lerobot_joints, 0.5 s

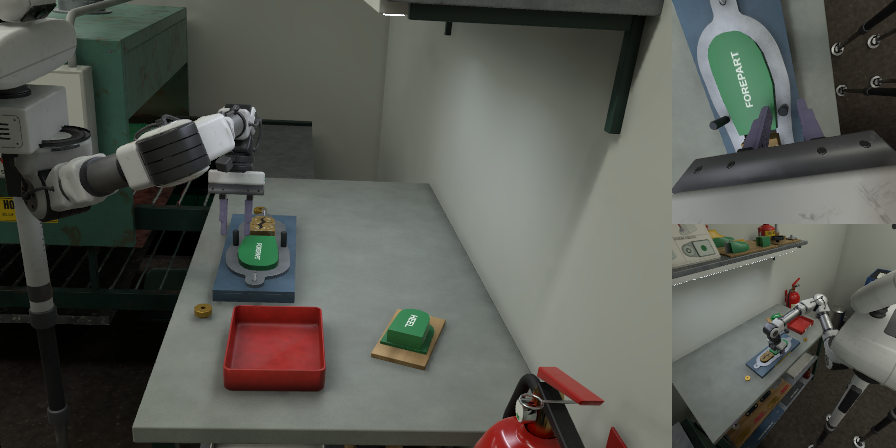R joints 45 112 -81 129 112 -101 -6, 562 74 65, -1 -32 -95, -100 0 1, 36. Torso joints 527. Base. Camera 685 -1203 607, 6 92 -38, 100 -4 5
{"j1.pos": 45.2, "j2.pos": 112.2, "j3.pos": -80.7, "j4.pos": 129.5, "j5.pos": 111.6, "j6.pos": -101.1, "j7.pos": -5.6, "grip.pos": 33, "t1.pos": 527.0, "forward.pos": 0.0, "left.pos": 0.0, "turn_left.pos": 0.0}

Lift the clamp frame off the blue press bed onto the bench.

{"j1.pos": 45.4, "j2.pos": 111.7, "j3.pos": -81.5, "j4.pos": 130.1, "j5.pos": 110.7, "j6.pos": -100.6, "j7.pos": -5.4, "grip.pos": 0, "t1.pos": 527.0, "forward.pos": -0.1, "left.pos": -0.2, "turn_left.pos": 0.0}
